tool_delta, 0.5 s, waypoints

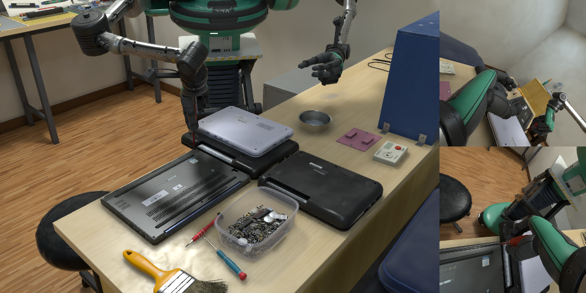R -82 493 938, 9 99 -12, -18 14 97, 10, tips 16 33 124, 24 58 125, 6 56 125, -10 43 56, -22 42 51. L 239 377 1041, -89 2 -46, -46 3 89, 42, tips 15 -18 124, 23 -75 126, 6 -75 125, -10 -40 66, -21 -39 60. Base. Camera 584, -1 51 86, 100 2 0

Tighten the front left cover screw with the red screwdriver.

R500500502502505532491t500516495i498491497m500495498r500500500l500500500 L500500500500500500501t500500500i500500500m500500500r500500500l500500500
